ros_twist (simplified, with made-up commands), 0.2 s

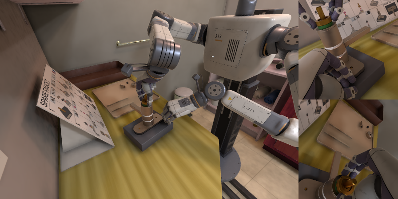R 577 2 1024, 0 0 -100, -4 -100 0, 31, tips 15 23 124, 25 68 126, 7 70 125, -10 43 56, -22 41 51. L 481 20 912, 16 -43 -89, -94 21 -27, 5, tips 15 -37 124, 21 -57 125, 4 -57 126, -13 -58 122, -28 -59 109. Base. Camera 781 407 1314, -40 -74 -54, -86 51 -6

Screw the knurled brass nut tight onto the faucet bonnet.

right_twist: {linear: {x: 0.003, y: 0.001, z: 0.004}, angular: {x: 0.00, y: 0.01, z: 1.99}}
right_gripper: {position: 0.043}
right_thumb: {thumb_x: 0.005, thumb_y: -0.027, thumb_z: 0.001}
right_index: {index_x: 0.000, index_y: 0.026, index_z: 0.000}
right_middle: {middle_x: -0.003, middle_y: 0.026, middle_z: 0.000}
right_ring: {ring_x: 0.001, ring_y: 0.002, ring_z: 0.018}
right_little: {little_x: 0.002, little_y: -0.007, little_z: 0.014}
left_twist: {linear: {x: 0.000, y: 0.000, z: 0.000}, angular: {x: 0.00, y: 0.00, z: 0.00}}
left_gripper: {position: 0.005}
left_thumb: {thumb_x: 0.000, thumb_y: 0.000, thumb_z: 0.000}
left_index: {index_x: 0.000, index_y: 0.000, index_z: 0.000}
left_middle: {middle_x: 0.000, middle_y: 0.000, middle_z: 0.000}
left_ring: {ring_x: 0.000, ring_y: 0.000, ring_z: 0.000}
left_little: {little_x: 0.000, little_y: 0.000, little_z: 0.000}
cmd_vel: {linear: {x: 0.000, y: 0.000}, angular: {z: 0.00}}
